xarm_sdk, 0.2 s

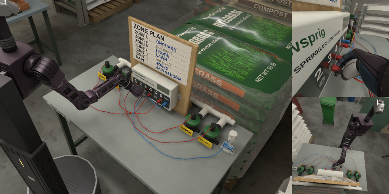R 516 -419 113, 56 -10 -82, -25 -97 -6, 12, tips 13 26 105, 20 51 106, 6 52 106, -9 34 55, -18 33 50. Base. Camera -534 -976 1232, 64 33 -70, 45 -89 0
arm.set_servo_cartesian([515.7, -419.5, 112.7, -175.8, -34.6, -17.1])
arm.set_gripper_position(130)
arm.move_thumb(12.6, 26.4, 105.0)
arm.move_index(20.2, 51.0, 105.7)
arm.move_middle(5.8, 51.7, 105.5)
arm.move_ring(-8.6, 33.9, 55.3)
arm.move_little(-18.1, 32.9, 49.9)
base.move(0.0, 0.0, 0.0)

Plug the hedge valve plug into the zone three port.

arm.set_servo_cartesian([515.8, -419.3, 112.4, -175.8, -34.6, -17.1])
arm.set_gripper_position(0)
arm.move_thumb(15.6, 55.9, 92.6)
arm.move_index(17.7, 37.5, 100.7)
arm.move_middle(4.7, 38.3, 99.6)
arm.move_ring(-8.6, 33.8, 53.4)
arm.move_little(-17.6, 32.9, 48.0)
